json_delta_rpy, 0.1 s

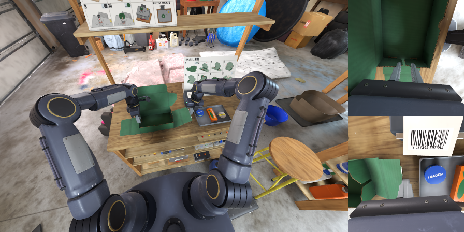R 542 -240 927, 0 14 -99, -1 -99 -14, 0. L 540 119 949, -11 0 -99, -99 0 11, 26. Base. Head -12 52. Camera 46 -17 1562, 61 -12 -79, -20 -98 0

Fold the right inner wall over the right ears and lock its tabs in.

{"right": {"position": {"x": 0.0, "y": 6.5, "z": 9.4}}}
